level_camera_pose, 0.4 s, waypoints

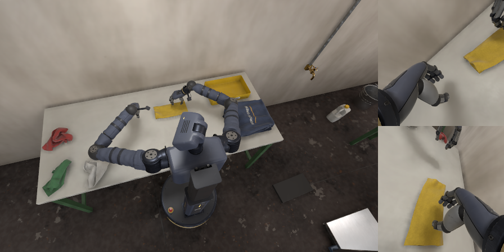R -37 1270 937, -1 100 0, -100 -1 -3, 49, tips 15 15 124, 21 79 126, 4 79 125, -13 80 121, -28 81 109. L -317 1216 798, 0 100 0, 19 0 -98, 42, tips 15 -18 124, 21 -76 125, 4 -76 125, -13 -76 122, -27 -78 110. Base. Camera 2170, 4 87 50, 100 -5 0
R491818484499600500400499497049t500500500i500500500m500500500r500500500l500500500 L421804449500600500519500402042t500500500i500500500m500500500r500500500l500500500 B500500500

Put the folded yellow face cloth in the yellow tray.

R479833483497600500404497474049
